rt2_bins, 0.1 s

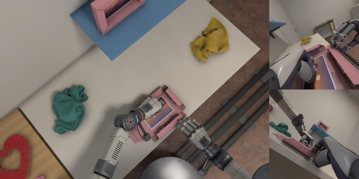R 310 -233 812, 85 6 -52, 52 4 85, 19, tips 15 30 125, 21 63 125, 4 65 126, -12 63 121, -27 65 109. L 428 -222 794, -23 -35 -91, -7 94 -35, 0, tips 21 -44 80, 17 -46 124, 6 -44 74, -10 -40 66, -23 -39 60. Base. Camera 390 -26 1816, 18 -16 -97, -67 -75 0

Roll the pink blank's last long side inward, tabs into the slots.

0 128 128 128 128 128 128 214 128 128 128 128 128 128 128 127 128 128 128 128 128 128 128 128 128 128 128 128 128 255 128 128 128 128 127 128 128 128 128 128 128 128 128 128 128 128 128 128
